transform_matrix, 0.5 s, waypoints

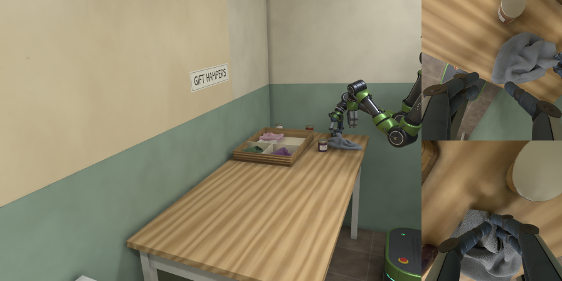R 576 -275 831, 5 6 -100, -65 -75 -8, 0, tips 0 -9 144, 12 6 147, -12 10 146. L 467 -89 956, 2 -5 -100, 37 -93 5, 40, tips 0 29 145, 12 -28 146, -12 -28 146. Base. Camera 268 1944 1500, 47 -83 -29, -88 -47 -8
right matrix: 0.757 -0.651 0.053 0.576 -0.653 -0.754 0.063 -0.275 -0.001 -0.082 -0.997 0.831; gripper: 0.000; thumb: 0.000 -0.009 0.144; index: 0.012 0.006 0.147; middle: -0.012 0.010 0.146
left matrix: 0.930 0.367 0.021 0.467 0.367 -0.929 -0.046 -0.089 0.002 0.051 -0.999 0.956; gripper: 0.040; thumb: 0.000 0.029 0.145; index: 0.012 -0.028 0.146; middle: -0.012 -0.028 0.146
base: 0.000 0.000 0.000

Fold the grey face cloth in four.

right matrix: 0.757 -0.651 0.048 0.576 -0.653 -0.755 0.057 -0.275 -0.001 -0.075 -0.997 0.849; thumb: 0.000 0.006 0.137; index: 0.012 -0.008 0.140; middle: -0.012 -0.001 0.141
left matrix: 0.930 0.366 0.018 0.467 0.367 -0.929 -0.050 -0.089 -0.001 0.053 -0.999 0.955
